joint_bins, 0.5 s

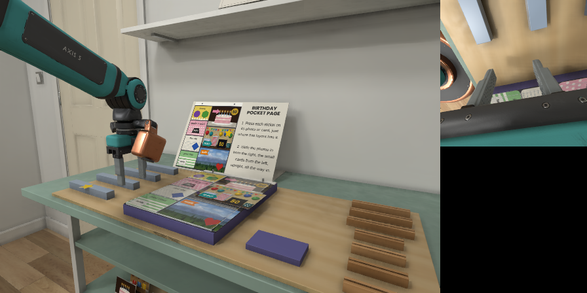R joints 5 -3 115 -1 68 102, 598 -51 70, 0 -1 -100, 96 -29 0, 61. Camera -8 -464 288, 95 26 -19, 26 -97 0

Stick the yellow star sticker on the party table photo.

89 130 127 128 126 167 141
